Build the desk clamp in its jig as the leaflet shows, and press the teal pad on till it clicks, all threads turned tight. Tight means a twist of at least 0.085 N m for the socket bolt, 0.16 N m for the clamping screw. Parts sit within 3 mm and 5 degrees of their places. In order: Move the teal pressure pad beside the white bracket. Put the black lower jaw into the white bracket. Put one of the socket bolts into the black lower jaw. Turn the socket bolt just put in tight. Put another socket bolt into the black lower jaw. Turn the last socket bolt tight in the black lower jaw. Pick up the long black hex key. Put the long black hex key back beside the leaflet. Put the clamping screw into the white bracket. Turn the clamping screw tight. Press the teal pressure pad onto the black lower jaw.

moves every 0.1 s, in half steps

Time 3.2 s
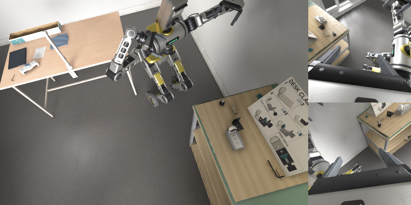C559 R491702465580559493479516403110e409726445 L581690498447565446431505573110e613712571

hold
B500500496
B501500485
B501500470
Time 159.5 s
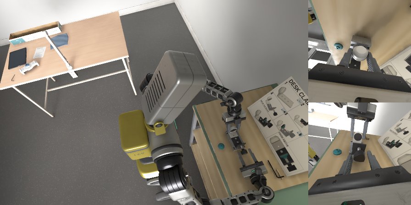C559 R589758321490523597585451520044e526749252 L582759350510591459597500523044e526726421

R501500502527500385500
R501500502524500397500
R501500502518500422460e475518527
R500500500500500496460
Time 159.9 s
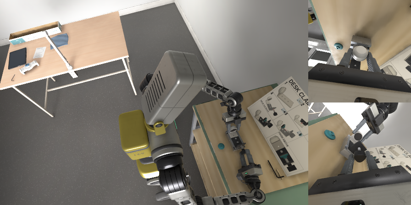C559 R590758321502510599538408509031e517753256 L582759350510591459597500523044e526726421

R498500501484498573464
R498504501474498613500
R497502499472500620500e550472484
R497502499472500618500
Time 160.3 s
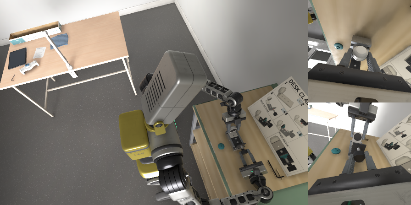C559 R589758321487524596591465521031e525749253 L582759350510591459597500523044e526726421

R498500501472500618500
R498498501472500618500
R498498501473500615500
R498496501476500603500e545480526
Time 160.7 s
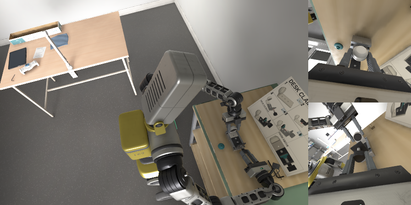C559 R589758321465522591584550520031e537743254 L582759350510591459597500524044e526725421

R500496500482500578513
R500498500499500503500
R500500500517500426500
R500502500527500389500
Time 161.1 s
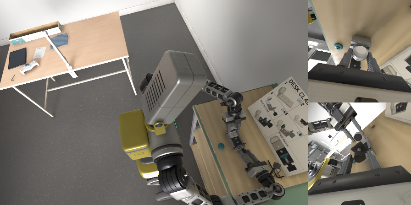C559 R589758321468524592590538522044e538742255 L582759350510591459597500523044e526725421

R502502499528500382500
R502502499526502383500e441532491
R502500499528500382500
R501500502528500382500
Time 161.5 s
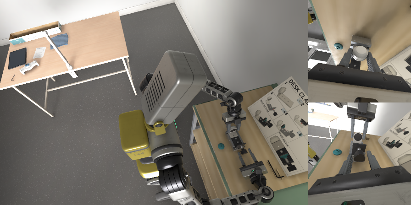C559 R589758321490523597585451520044e526749252 L582759350510591459597500523044e526726421

R501500502527500385500
R500500500523500395500
R502500499518500422460e475518527
R501500502501500497460
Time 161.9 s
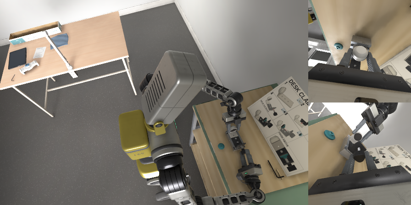C559 R590758321502510599538408509031e517753256 L582759350510591459597500523044e526726421

R498502501483498574468
R498502501473498611500
R496502502472500618500
R496502502472500620500e554472498
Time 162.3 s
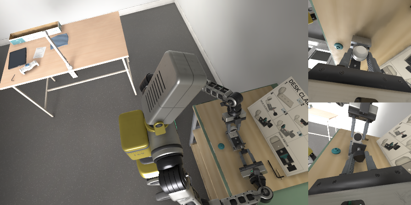C559 R589758321487525596591465522031e525749252 L582759350510591459597500523044e526726421

R496500502472500620500
R498500501474500617500
R498498501475500614500
R499498503477500605500
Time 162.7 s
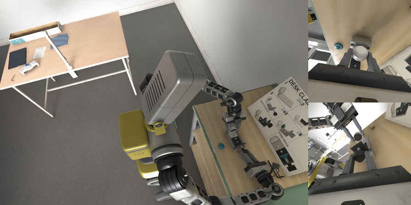C559 R589758321465522591584550520031e537743254 L582759350510591459597500523044e526725421

R501496502479500586500
R501498502488500551500
R501498502
hold
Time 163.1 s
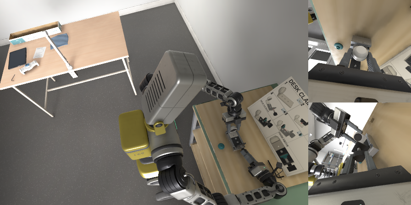C559 R589758321459517589564575515031e541740257 L582759350510591459597500524044e526725421

hold
R500500504513500450513e480514496
R501500506525498403500
R500502504528498382500
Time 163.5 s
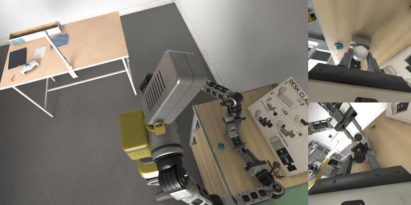C559 R589758322467524591590538523044e538742256 L582759350510591459597500523044e526725421

R500502500528500382500
R502502499528500382500e440532489
R502500499529500384500
R503500501529500384500
